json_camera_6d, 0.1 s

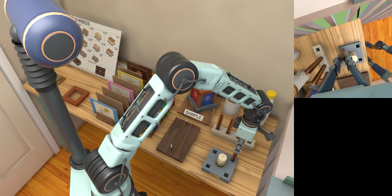R 384 207 1004, 3 68 73, -53 63 -57, 16. Base. Camera 1846, -3 -68 -73
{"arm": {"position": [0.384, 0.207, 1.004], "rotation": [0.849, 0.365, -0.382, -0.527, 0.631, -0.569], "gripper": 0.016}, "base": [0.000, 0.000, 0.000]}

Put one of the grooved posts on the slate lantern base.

{"arm": {"position": [0.384, 0.206, 1.005], "rotation": [0.849, 0.365, -0.381, -0.527, 0.631, -0.569], "gripper": 0.033}, "base": [0.000, 0.000, 0.000]}
